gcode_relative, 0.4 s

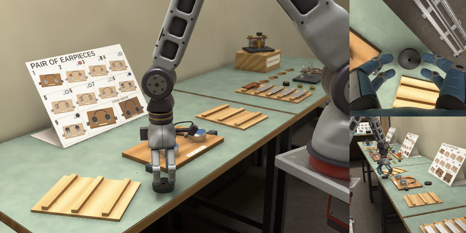R 607 -281 855, -1 -1 -100, 45 89 -1, 56, tips 19 -36 136, 18 36 136, -18 36 136, -18 -36 136. Camera 1047 502 1336, -49 -80 -34, -85 53 -2

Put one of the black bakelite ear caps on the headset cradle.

G91 G1 X2.1 Y2.8 Z-10.8 A0.1 B0.0 C0.7 S56.0
